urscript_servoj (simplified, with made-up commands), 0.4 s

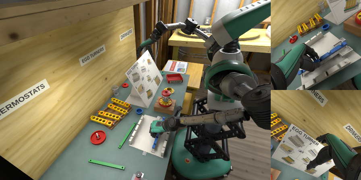R joints 121 22 -92 91 -100 84 -110, 525 8 349, 0 0 -100, 100 0 0, 96, tips 15 -12 123, 21 106 124, 4 106 125, -13 107 122, -28 104 102. L joints 34 119 -71 134 47 -10 54, 313 374 47, -1 -13 -99, -100 8 -1, 10, tips 15 -32 125, 21 -58 125, 4 -56 125, -13 -56 121, -28 -53 109. Torso joints 284. Base. Camera 192 877 754, 36 -72 -60, -91 -40 -7
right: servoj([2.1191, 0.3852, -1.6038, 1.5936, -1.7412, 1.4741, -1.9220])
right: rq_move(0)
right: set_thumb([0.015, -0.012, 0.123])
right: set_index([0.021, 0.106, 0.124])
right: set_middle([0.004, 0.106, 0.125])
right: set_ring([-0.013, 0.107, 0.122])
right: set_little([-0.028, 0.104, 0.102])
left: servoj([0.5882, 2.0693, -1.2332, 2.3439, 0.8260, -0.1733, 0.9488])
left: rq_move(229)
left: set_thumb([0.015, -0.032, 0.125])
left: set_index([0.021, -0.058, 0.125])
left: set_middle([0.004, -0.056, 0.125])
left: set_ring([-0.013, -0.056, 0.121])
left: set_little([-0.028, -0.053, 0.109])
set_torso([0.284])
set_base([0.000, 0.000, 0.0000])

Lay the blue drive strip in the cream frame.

left: servoj([0.6404, 2.0313, -1.2935, 2.3295, 0.7682, -0.2013, 0.9660])
left: rq_move(255)
left: set_thumb([0.015, -0.037, 0.123])
left: set_index([0.021, -0.055, 0.124])
left: set_middle([0.004, -0.055, 0.125])
set_base([0.000, 0.000, -0.0003])
